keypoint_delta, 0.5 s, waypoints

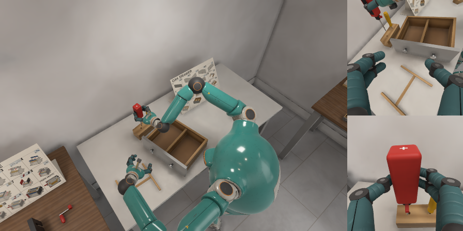R -241 1110 862, -71 24 66, 68 -1 73, 35, tips 0 -26 144, 12 26 146, -12 26 146. L -185 1088 508, 14 61 78, 91 23 -35, 73, tips 0 46 146, 12 -44 147, -12 -45 147. Base. Camera 1403, -1 80 60, 100 2 0

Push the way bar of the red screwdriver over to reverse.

R551440438499499492473498475t500541476i500464484m500464484 L464556584553427514561405538t500500500i500499500m500499500 B500500500
